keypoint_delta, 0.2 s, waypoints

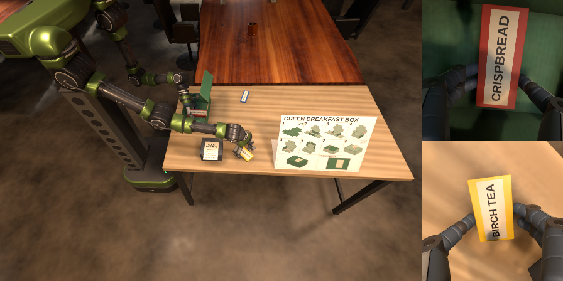R 115 1000 599, 5 99 -9, -80 -1 -60, 53, tips 0 -31 145, 12 34 147, -12 43 146. L -187 995 918, 26 96 -3, -10 -1 -99, 51, tips 0 41 145, 12 -26 147, -12 -27 145. Base. Camera 1817, -6 82 56, 100 7 0

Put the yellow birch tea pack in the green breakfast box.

R499503500489500492515501511t500508498i500493499m500491500 L501504501501500514498500484t500489499i500517495m500504499 B500500500
